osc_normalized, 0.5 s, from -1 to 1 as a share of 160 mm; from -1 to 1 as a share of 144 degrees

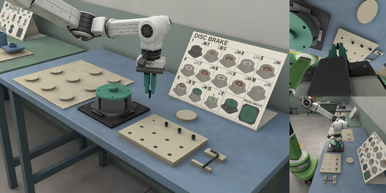R 682 -315 130, 0 0 -100, 54 -84 0, 12. Base. Camera -156 -1061 641, 66 61 -43, 69 -73 3

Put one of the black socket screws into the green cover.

[0.040, 0.629, 0.032, 0.000, -0.002, 0.305, 0.99, 0.000, 0.000, 0.000]
